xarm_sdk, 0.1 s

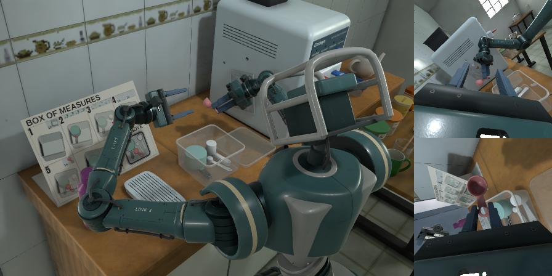R 583 -109 204, 38 71 -60, -5 -63 -78, 24. L 506 71 322, 2 -100 0, -61 -2 -79, 60. Base. Camera -400 607 956, 66 -46 -59, -53 -85 6
right.set_servo_cartesian([583.4, -109.2, 203.7, -127.5, -11.9, -19.2])
right.set_gripper_position(183)
left.set_servo_cartesian([506.1, 71.4, 321.5, -89.8, -37.7, -178.9])
left.set_gripper_position(461)
base.move(0.0, 0.0, 0.0)

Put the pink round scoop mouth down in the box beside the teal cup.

right.set_servo_cartesian([556.8, -86.7, 228.5, -120.0, -6.8, -19.4])
right.set_gripper_position(85)
base.move(0.0, 0.1, 0.0)
